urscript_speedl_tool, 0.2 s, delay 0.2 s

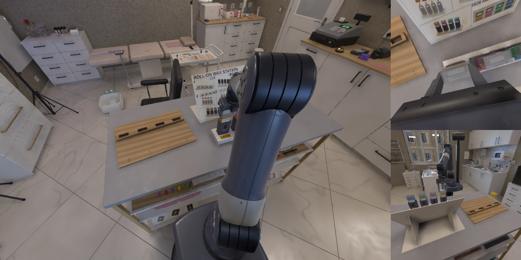R 163 506 585, -3 94 33, 95 -7 30, 59. Base. Head -18 48. Camera 1575, 0 74 67, 100 0 0

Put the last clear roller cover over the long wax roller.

speedl(in_tool([0.002, 0.003, 0.020, 0.18, -0.29, 0.04]), a=5)
rq_move(141)
set_base([0.000, 0.000, 0.00])
set_head([0.00, 0.00])
